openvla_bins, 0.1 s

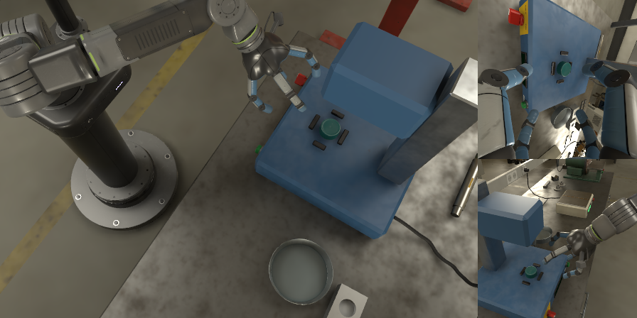R 112 -149 882, 58 52 63, 23 64 -73, 108, tips 0 -62 146, 62 0 146, 0 62 146, -62 0 146. Camera 945, 1 -37 -93

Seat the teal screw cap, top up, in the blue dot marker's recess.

done
